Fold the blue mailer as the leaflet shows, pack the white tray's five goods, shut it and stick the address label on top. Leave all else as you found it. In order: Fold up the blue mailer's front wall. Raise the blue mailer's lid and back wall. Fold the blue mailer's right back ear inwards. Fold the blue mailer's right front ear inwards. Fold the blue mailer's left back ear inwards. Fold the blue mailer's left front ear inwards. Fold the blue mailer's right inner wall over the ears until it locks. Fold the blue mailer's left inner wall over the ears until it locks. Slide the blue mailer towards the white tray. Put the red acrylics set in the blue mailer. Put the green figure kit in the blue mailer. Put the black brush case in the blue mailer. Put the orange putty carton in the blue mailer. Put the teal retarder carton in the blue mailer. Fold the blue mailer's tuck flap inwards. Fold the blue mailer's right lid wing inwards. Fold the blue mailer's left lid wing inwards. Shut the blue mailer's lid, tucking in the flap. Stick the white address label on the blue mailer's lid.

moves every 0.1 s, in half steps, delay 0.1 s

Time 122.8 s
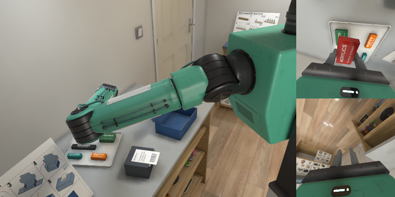C531 R645679527489593536405500470026e740607487 L438679484473596508471500404054e445601389

L632498452500518500500
L636498453500518498500
L636498453500520498500
L634500457500520500500
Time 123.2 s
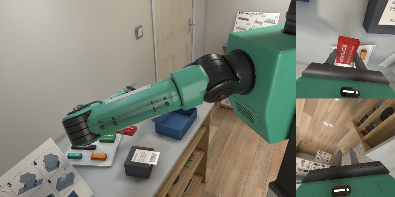C531 R645679527489593536405500470026e740607487 L466678474475596512458500409054e445600385

L633500473498518500500e508544525
L628498498498516500500
L606498538
L587500569
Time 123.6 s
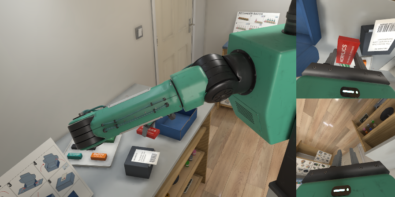C531 R645679527489593536405500470026e740607487 L494678471476596514447500415054e449614395

L576500588
L572500591
L570498591
L568498591502502498500e556544603
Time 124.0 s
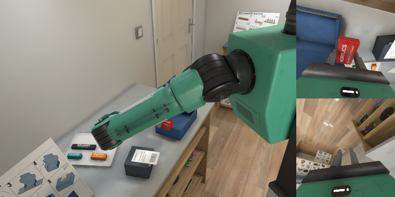C531 R645679527489593536405500470026e740607487 L510678490476596514447499415054e461631417

L570498591e560532604
L568498589e564526600
L570500591e569522597
L568502589e572516591
